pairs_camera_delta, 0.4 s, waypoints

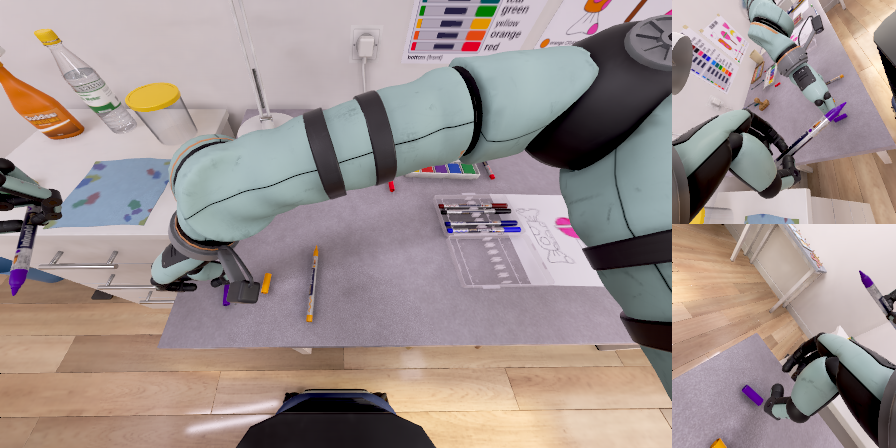R -186 89 323, 0 54 84, -98 15 -10, 10, tips 14 23 91, 14 56 92, 5 36 63. L -318 1 242, -1 55 83, -86 42 -28, 1, tips 15 -29 90, 16 -46 91, 6 -38 53. Base. Head 0 33. Camera 386, 1 -55 -84

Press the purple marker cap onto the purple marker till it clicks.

R: position x=+2 y=+0 z=+0 rotation rx=+0.0 ry=-0.2 rz=+0.1 grip=+1 thumb thumb_x=+0 thumb_y=+0 thumb_z=+0 index index_x=+0 index_y=+0 index_z=+0 middle middle_x=+0 middle_y=+0 middle_z=+0 | L: position x=+3 y=-1 z=-1 rotation rx=+0.0 ry=-0.2 rz=+0.1 grip=-1 thumb thumb_x=+1 thumb_y=-5 thumb_z=-2 index index_x=+1 index_y=+5 index_z=-3 middle middle_x=+0 middle_y=+0 middle_z=+0 | base forward=+0 left=-1 turn_left=+0.0
